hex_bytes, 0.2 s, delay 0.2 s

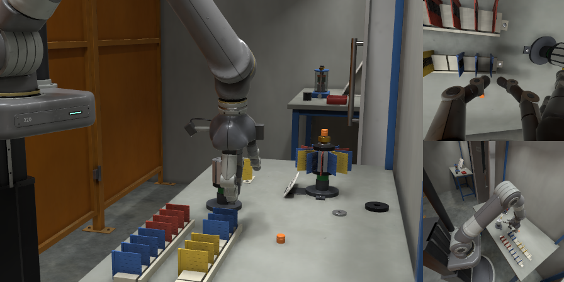R 49 338 1142, 3 99 13, 24 -13 96, 13, tips 0 -19 176, 30 124 157, 0 17 178, -30 123 158. Base. Camera 1296, 0 20 98, 100 0 0

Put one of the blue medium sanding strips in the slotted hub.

7FF80780E7F4805807E97800800800800800800800800800800800800800800800
